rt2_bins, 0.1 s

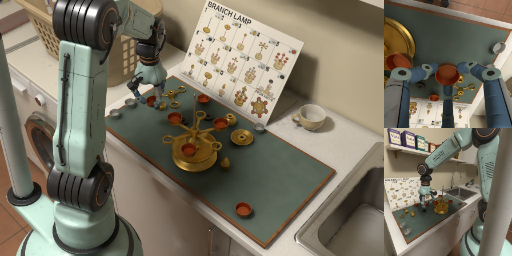R 357 167 147, 0 1 -100, 33 94 1, 39, tips 0 -28 146, 23 13 145, -24 14 145. Base. Camera -315 -627 1014, 53 49 -69, 68 -73 0

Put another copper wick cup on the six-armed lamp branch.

0 120 112 135 128 128 127 213 128 128 128 128 128 128 128 128 128 128 128 128
